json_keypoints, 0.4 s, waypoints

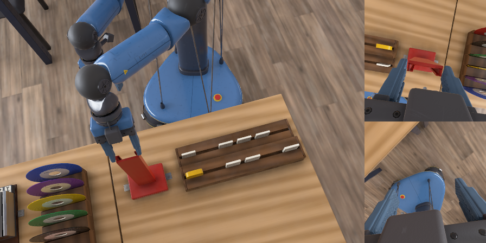R 395 -241 203, 8 -1 -100, -21 -98 -1, 94. L 676 -99 339, 40 14 -91, 32 -95 0, 58. Base. Camera 910 124 1107, -39 -10 -92, -7 99 -8
{"right": {"points": [385.4, -239.8, 322.3, 407.2, -184.8, 203.4, 383.6, -296.3, 202.1]}, "left": {"points": [628.1, -115.7, 448.0, 688.5, -136.3, 339.2, 663.7, -62.5, 339.3]}, "base": [0.0, 0.0, 0.000]}

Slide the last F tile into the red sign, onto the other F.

{"right": {"points": [385.6, -239.3, 322.8, 407.4, -184.8, 203.6, 383.7, -296.3, 202.8]}, "left": {"points": [588.8, -66.5, 455.3, 649.0, -87.6, 346.4, 624.9, -13.7, 346.5]}, "base": [0.0, -0.1, 0.000]}
